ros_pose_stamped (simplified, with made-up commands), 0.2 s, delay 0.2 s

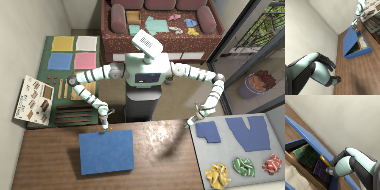R 358 -337 280, 16 0 -99, 99 -1 16, 0, tips 14 32 104, 19 39 104, 4 38 104. L 430 250 511, 5 -7 -100, -56 82 -8, 25, tips 12 -20 105, 18 -58 105, 3 -58 105. Base. Camera 709 -197 1580, -44 13 -89, 10 99 9
right_pose: {position: {x: 0.3583, y: -0.3373, z: 0.2800}, orientation: {x: 0.710, y: 0.700, z: 0.056, w: 0.056}}
right_gripper: {position: 0.0000}
right_thumb: {thumb_x: 0.0136, thumb_y: 0.0317, thumb_z: 0.1040}
right_index: {index_x: 0.0194, index_y: 0.0389, index_z: 0.1045}
right_middle: {middle_x: 0.0039, middle_y: 0.0376, middle_z: 0.1037}
left_pose: {position: {x: 0.4304, y: 0.2498, z: 0.5110}, orientation: {x: -0.295, y: 0.955, z: -0.041, w: 0.012}}
left_gripper: {position: 0.0250}
left_thumb: {thumb_x: 0.0123, thumb_y: -0.0204, thumb_z: 0.1046}
left_index: {index_x: 0.0176, index_y: -0.0579, index_z: 0.1052}
left_middle: {middle_x: 0.0035, middle_y: -0.0582, middle_z: 0.1051}
base: {forward: 0.0000, left: 0.0000, turn_left: 0.000}

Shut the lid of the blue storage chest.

right_pose: {position: {x: 0.3347, y: -0.3363, z: 0.2314}, orientation: {x: 0.708, y: 0.699, z: 0.070, w: 0.074}}
right_thumb: {thumb_x: 0.0184, thumb_y: 0.0480, thumb_z: 0.0974}
right_index: {index_x: 0.0164, index_y: 0.0298, index_z: 0.1004}
right_middle: {middle_x: 0.0039, middle_y: 0.0367, middle_z: 0.1032}
left_pose: {position: {x: 0.4302, y: 0.2506, z: 0.5110}, orientation: {x: -0.295, y: 0.955, z: -0.041, w: 0.012}}
left_gripper: {position: 0.0253}
left_thumb: {thumb_x: 0.0126, thumb_y: -0.0200, thumb_z: 0.1044}
left_index: {index_x: 0.0175, index_y: -0.0585, index_z: 0.1054}
left_middle: {middle_x: 0.0034, middle_y: -0.0585, middle_z: 0.1056}
